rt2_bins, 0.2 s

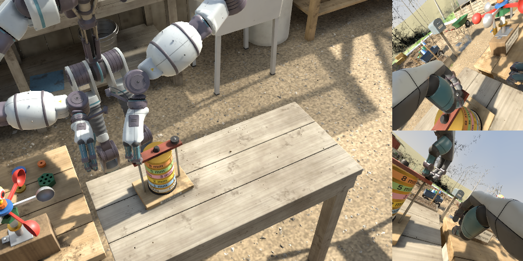R 504 -269 934, 57 -22 -79, 73 -30 61, 11, tips 22 42 154, 33 74 154, 9 74 154. L 624 -136 1017, 1 -1 -100, -84 54 -1, 20, tips 22 -37 153, 33 -77 154, 8 -78 154. Base. Camera 1568 -449 2088, -61 36 -71, 55 83 -5

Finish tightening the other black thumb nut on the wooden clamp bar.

0 128 128 128 128 128 128 232 128 128 128 128 128 128 128 128 128 128 128 129 128 128 87 243 128 128 129 128 128 128 128 128 128 128 128 128
